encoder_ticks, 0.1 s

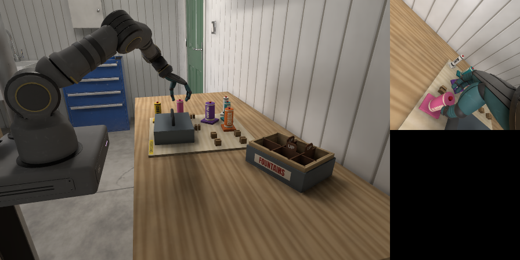R joints -18 57 58 78 -87 75 101, 460 379 102, 0 -1 -100, 98 -20 0, 43, tips 13 12 105, 18 67 105, 3 67 106. Torso joints 521. Base. Camera 309 -610 370, 20 90 -39, 98 -22 -1
1846,2695,2704,2934,1058,2904,3201,43,13,12,105,18,67,105,3,67,106,521,0,0,2048

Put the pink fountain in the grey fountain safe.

1841,2709,2688,2942,1046,2888,3220,43,13,11,105,18,67,105,3,67,106,521,0,0,2048
